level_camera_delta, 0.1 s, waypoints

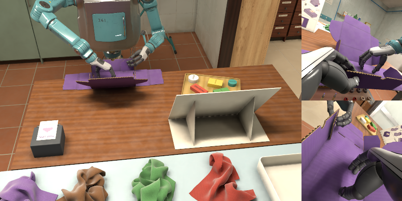R -247 1008 1415, 0 100 0, 99 0 -17, 47, tips 15 15 124, 21 78 125, 4 76 125. L -127 972 1535, -90 38 -22, -21 7 98, 6, tips 16 -40 121, 21 -59 123, 4 -64 124. Base. Camera 1866, 0 63 77, 100 0 0

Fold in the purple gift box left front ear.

R497513502501499500484t500505500i500497500m500499500 L493503498499500500494t501489497i499509498m500506498 B500500500
